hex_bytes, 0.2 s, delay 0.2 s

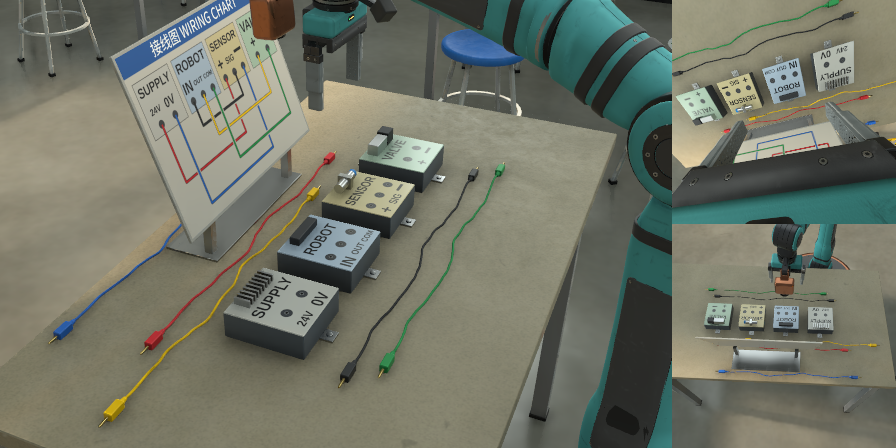R 2 517 1170, 0 100 0, -45 0 -89, 110. Camera 835, 0 54 84, 100 -1 0

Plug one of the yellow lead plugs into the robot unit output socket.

7E189985A7CC81D8C875A
